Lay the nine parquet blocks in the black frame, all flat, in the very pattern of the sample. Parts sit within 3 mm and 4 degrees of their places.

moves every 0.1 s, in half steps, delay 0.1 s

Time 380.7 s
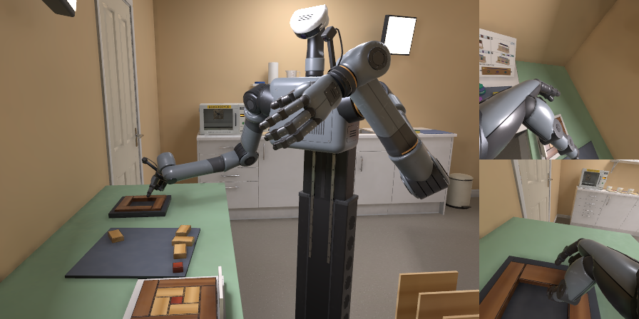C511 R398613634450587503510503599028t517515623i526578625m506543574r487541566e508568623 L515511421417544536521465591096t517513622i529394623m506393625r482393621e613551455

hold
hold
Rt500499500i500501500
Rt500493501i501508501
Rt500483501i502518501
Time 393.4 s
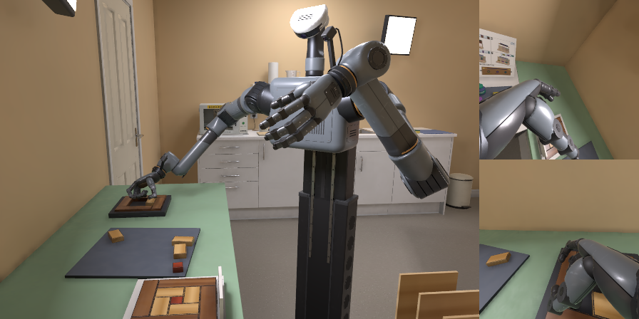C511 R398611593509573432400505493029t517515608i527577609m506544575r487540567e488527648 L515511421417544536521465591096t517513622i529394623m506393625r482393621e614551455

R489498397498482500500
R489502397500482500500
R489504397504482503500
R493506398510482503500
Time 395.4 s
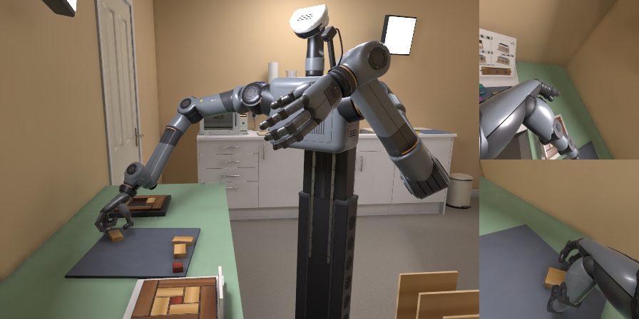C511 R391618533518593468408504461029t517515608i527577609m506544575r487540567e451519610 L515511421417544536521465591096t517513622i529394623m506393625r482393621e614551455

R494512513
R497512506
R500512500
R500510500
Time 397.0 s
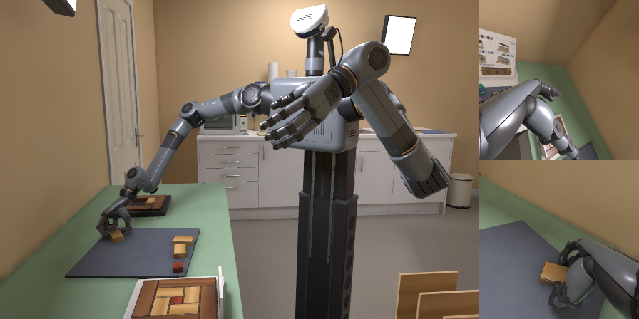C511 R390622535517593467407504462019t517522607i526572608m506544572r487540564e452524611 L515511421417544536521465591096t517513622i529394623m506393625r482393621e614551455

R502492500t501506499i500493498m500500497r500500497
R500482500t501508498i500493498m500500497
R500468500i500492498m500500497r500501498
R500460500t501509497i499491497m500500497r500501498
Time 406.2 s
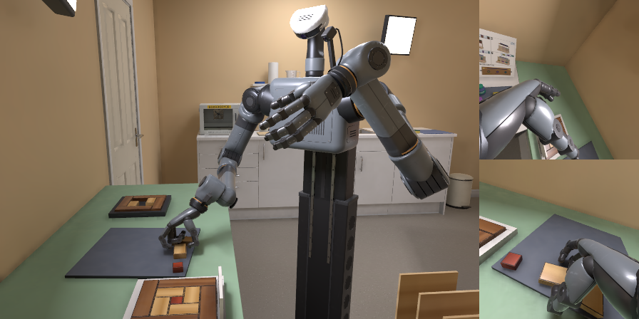C511 R452623504504593463400504500029t517515608i527578609m506544575r487540567e490569610 L515511421417544536521465591096t517513622i529394623m506393625r482393621e613551455

R500500500
Rt500505500i499495500
Rt501511500i499489500
Rt501502500i500499500
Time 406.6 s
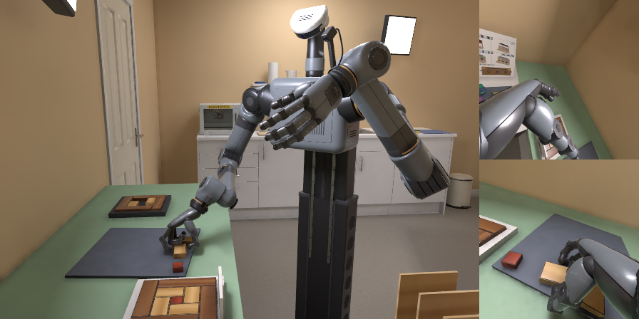C511 R452623504504593463400504500026t517517608i527575609m506544575r487540567e491569610 L515511421417544536521465591096t517513622i529394623m506393625r482393621e613551455

Rt501504499i500497499m500500498r500500498
Rm500500497r500500497
Rt500504499i500496498m500500497r500500497
Rt500504499i500496499m500500497r500500497
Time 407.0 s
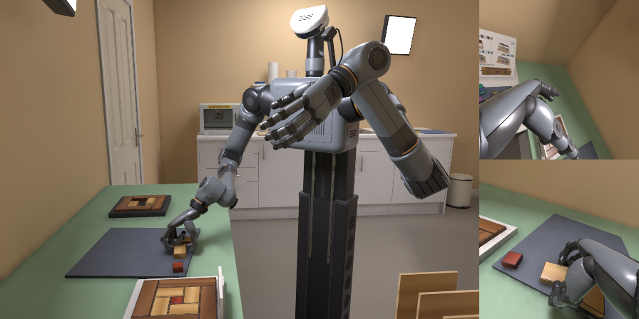C511 R452623504504593463400504500019t518522607i526572609m506544572r487541564e491569610 L515511421417544536521465591096t517513622i529394623m506393625r482393621e613551455

Rt500505499i500495498m500500497r500500497
R500496500t500503499i500497499m500500497r500500497
R500488502m500500497r500500497
R500474502m500500497
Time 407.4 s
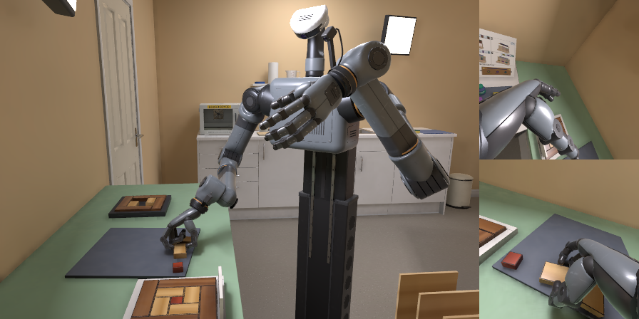C511 R452622504504593463400504500019t517522607i526572609m506544569r487541561e491569610 L515511421417544536521465591096t517513622i529394623m506393625r482393621e613551455

R500462500i500496499m500500497r500501498
R500466500
Rt501504499i500495499m500501498r500501499
R500496500t501505499r500501498
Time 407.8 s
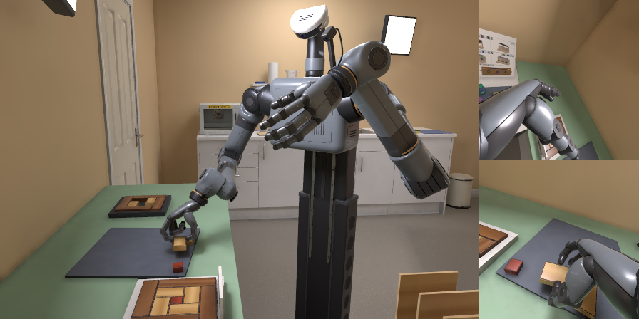C511 R452616504504593463400504500019t517522607i526571609m506544565r487541559e490569610 L515511421417544536521465591096t517513622i529394623m506393625r482393621e613551455

Rt501506499i500494498
Rt501507498i500493497m500500499
R495496509500502500500t501509498i500492497
R486492526500508500500e499490518
R477488545496514501500i499491497e507486535
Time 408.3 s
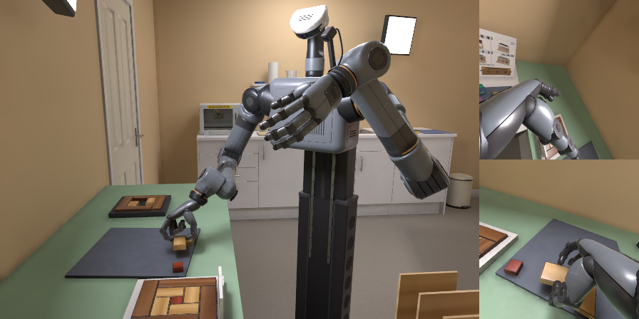C511 R451615504503593463400504500019t517522608i526571609m506545564r486542557e490569611 L515511421417544536521465591096t517513622i529394623m506393625r482393621e613551455

R469486560490522503500r500501500e521484550
R466488570484526502500e532482555
R466490570479526503500e540482556
R468492564477526507500t501506498i500494498e545486549
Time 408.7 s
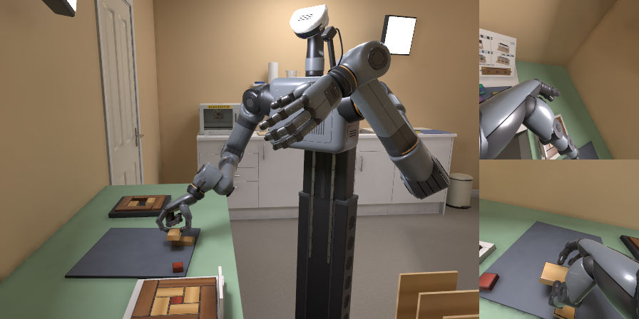C511 R445613516497590456401504515019t517522608i526571609m506545564r486543557e494565621 L515511421417544536521465591096t517513622i529394623m506393625r482393621e614551455

R471494560477526507500t501504499i500496499e551488542
R473496559479526507500t501505498i500495498e554490532
R473496559481528507500t501504499i500496499e553494524
R473498561485532508500i500496498r500499500e550498515
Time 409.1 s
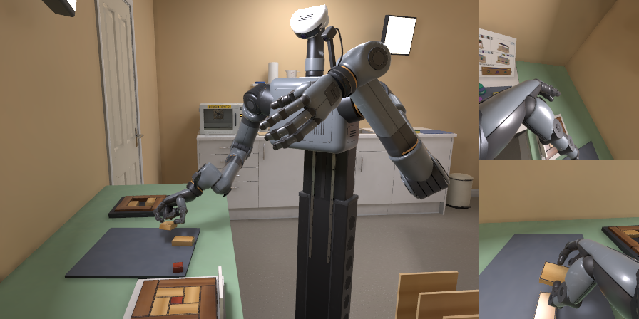C511 R439611529483581443405503532019t517522608i526571609m506545564r486543557e505562630 L515511421417544536521465591096t517513622i529394623m506393625r482393621e613551455

R471498562489534506500m500500501r500499501e541502508
R468496564495534503500t501505499i500495498
R466496566500536502500t501504499i500496499
R468498564500536500500t501505498i500495498
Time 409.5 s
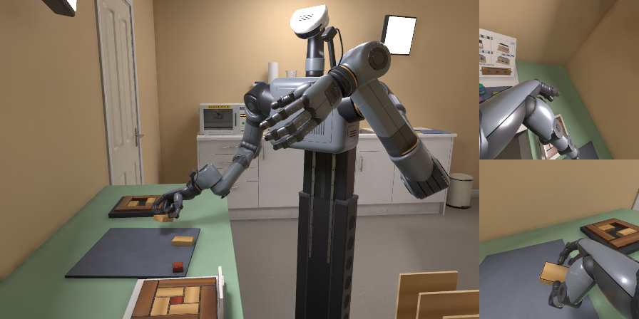C511 R432609543466575443416503554019t517522608i526571609m506545564r487542557e514562632 L515511421417544536521465591096t517513622i529394623m506393625r482393621e613551455

R469500562500536500500t501506498m500500499r500500499e516508490
R469500562502536500500t501507498i500493498e510508489
R469500562502536500500t501508498i499493497r500501499e508512485
R469500562500536500500t501509498i499492497e507514483
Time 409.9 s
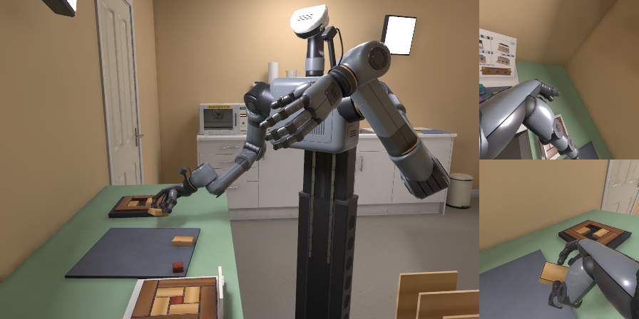C511 R424609557451574454433503574019t518522608i526571609m506545564r487542557e518564630 L515511421417544536521465591096t517513622i529394623m506393625r482393621e614551455

R467500562500536500500e503514480
R467502562500536500500t501509497e497516479
R467502562502534498500i499491496e491516478
R467502560503532492500e483516475
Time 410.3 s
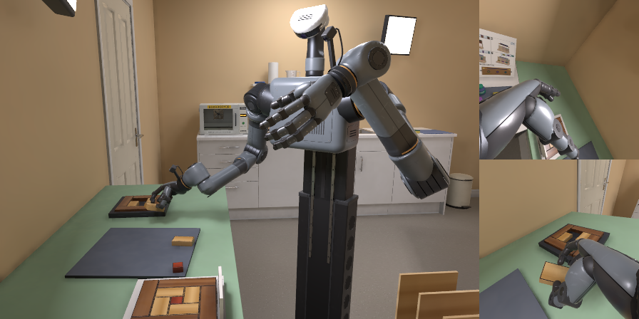C511 R417609571441574468456503590019t517522608i526571609m506545564r486543556e519567627 L515511421417544536521465591096t517513622i529394623m506393625r482393621e613551455

R468502556504530484500e473514474
R468502554507528479500e463512474
R468502552507526477500e457510474
R466504554506524475500e453508475
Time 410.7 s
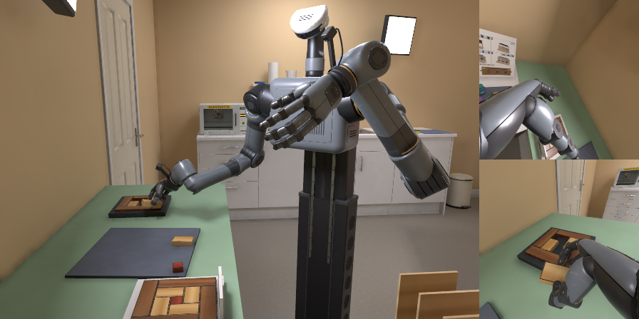C511 R409609585443581485478503597019t517522608i526571609m506545564r486543556e513570622 L515511421417544536521465591096t517513622i529394623m506393625r482393621e613551455

R463506557504524474500e451504477
R463508559501524478500e453500479
R465510562500524484500e456496483
R470510554499520490500
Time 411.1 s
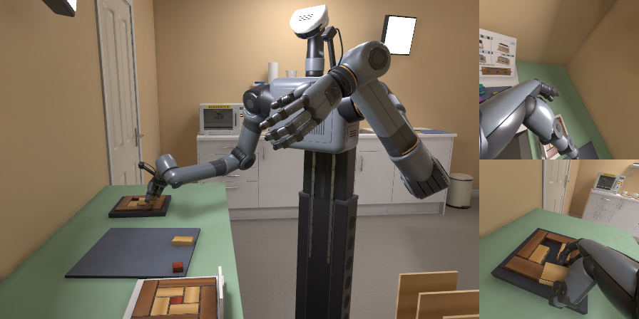C511 R402611598456590496497503600019t517522608i526571609m506545564r486543556e503570617 L515511421417544536521465591096t517513622i529394623m506393625r482393621e613551455

R478508541501514496500
R486506526502508498500
R494502511
hold
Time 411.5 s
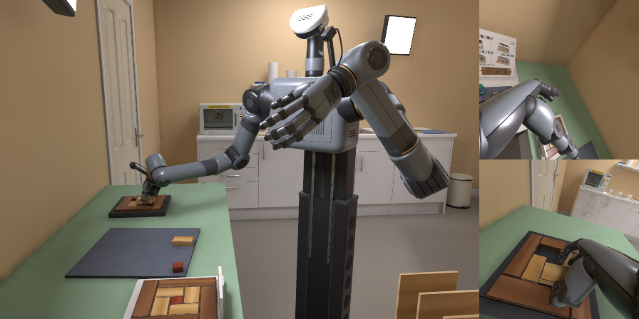C511 R397613608461592501509503600019t517522608i526571609m506545564r486543556e498570615 L515511421417544536521465591096t517513622i529394623m506393625r482393621e613551455

hold
hold
R502506500498502500500
R504512501
R502514500
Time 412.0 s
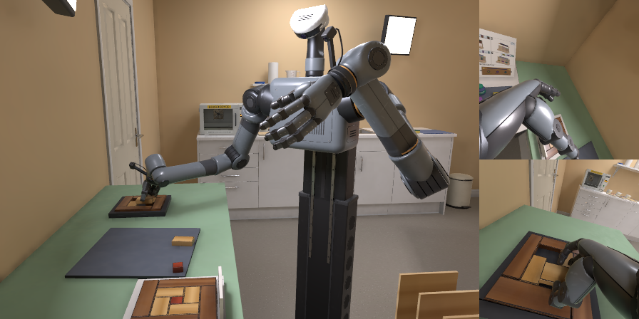C511 R397614608461592501509503600019t517522608i526571609m506545564r486543556e498570615 L515511421417544536521465591096t517513622i529394623m506393625r482393621e614551455

R502516500
R502516498
R503514496
R500510498
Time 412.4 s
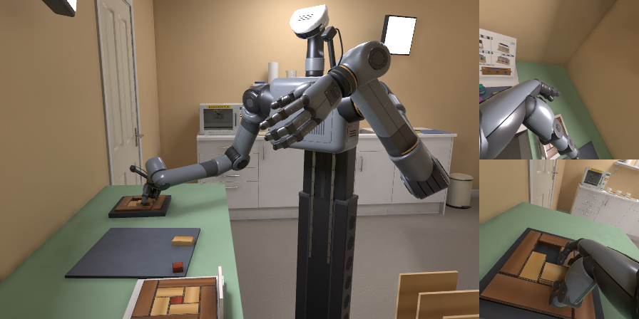C511 R397617608461592501510503599019t517522608i526571609m506545564r486543556e498570614 L515511421417544536521465591096t517513622i529394623m506393625r482393621e613551455

R500506498
R502504498
hold
hold
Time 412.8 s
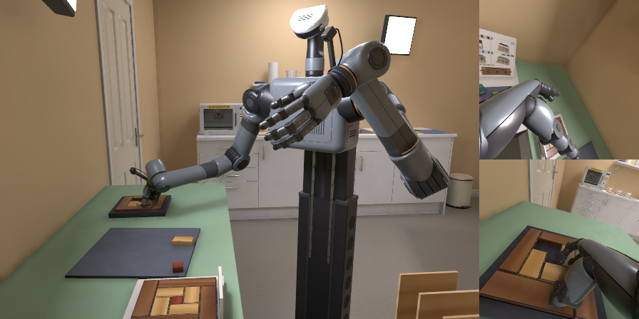C511 R397619608461592501510503599019t517522608i526571609m506545564r486543556e498571613 L515511421417544536521465591096t517513622i529394623m506393625r482393621e613551455

Rt502507498i499493498
Rt501502499i500498499
Rt500499500i500501500
Rt500498500
